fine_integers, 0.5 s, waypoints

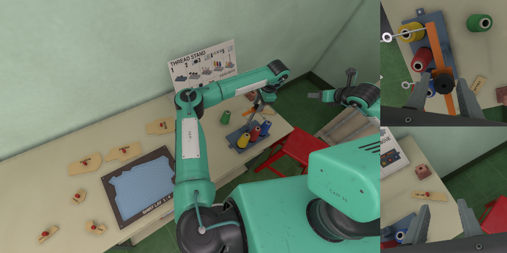R 544 -399 307, 70 1 -71, 1 -100 0, 41. L 564 -147 236, 0 1 -100, 100 -4 0, 39. Base. Camera 51 298 913, 54 -13 -83, -16 -99 5
54357,-39940,30722,-29030,-57,-11851,4112,56385,-14723,23634,-22572,-21726,-116,3930,0,0,0

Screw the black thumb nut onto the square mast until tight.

54357,-39953,30728,-29030,-57,-11856,4112,56397,-14754,23631,-29347,-10857,-28,30,-11,-17,-1
